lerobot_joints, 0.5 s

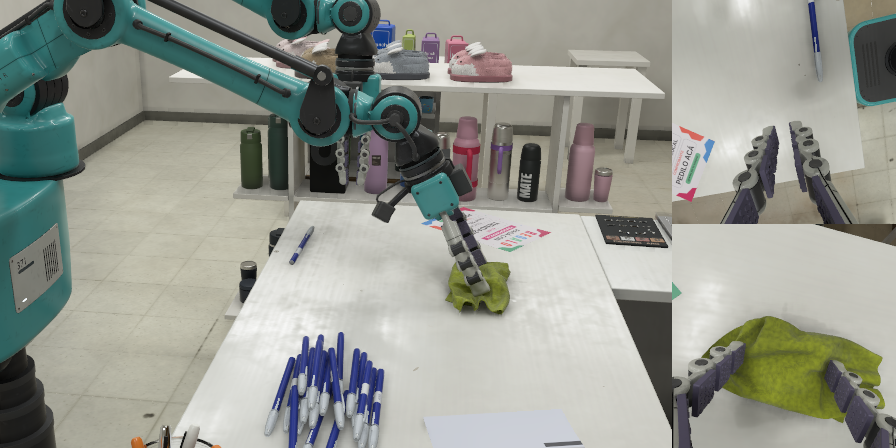R joints -1 60 113 -2 61 2, 863 -167 935, 49 -1 -87, 0 -100 1, 90. L joints -9 40 111 6 88 -81, 658 46 1009, 0 -11 -99, -100 0 0, 15. Torso joints 166. Camera 802 -1242 1402, -12 93 -35, 99 13 1
{"right_j1.pos": -1.2, "right_j2.pos": 59.8, "right_j3.pos": 113.2, "right_j4.pos": -1.6, "right_j5.pos": 60.8, "right_j6.pos": 1.6, "right_grip.pos": 78, "left_j1.pos": -9.4, "left_j2.pos": 39.9, "left_j3.pos": 111.3, "left_j4.pos": 6.4, "left_j5.pos": 88.5, "left_j6.pos": -80.6, "left_grip.pos": 13, "t1.pos": 165.9}

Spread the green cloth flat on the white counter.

{"right_j1.pos": -2.7, "right_j2.pos": 51.4, "right_j3.pos": 122.1, "right_j4.pos": -1.6, "right_j5.pos": 61.1, "right_j6.pos": 3.1, "right_grip.pos": 77, "left_j1.pos": -9.4, "left_j2.pos": 40.0, "left_j3.pos": 111.3, "left_j4.pos": 6.4, "left_j5.pos": 88.5, "left_j6.pos": -80.6, "left_grip.pos": 13, "t1.pos": 165.7}
